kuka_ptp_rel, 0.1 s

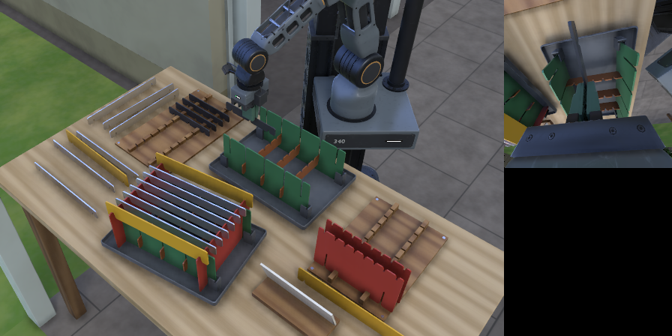R joints 57 8 111 0 61 74, 271 -329 977, -1 0 -100, -75 66 1, 3. Torso joints 429. Base. Camera 1446 -340 1952, -70 1 -71, 1 100 0

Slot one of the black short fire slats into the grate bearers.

PTP_REL {A1 -3.22, A2 1.09, A3 -0.80, A4 0.02, A5 -0.27, A6 3.22}
GRIP(0.0)
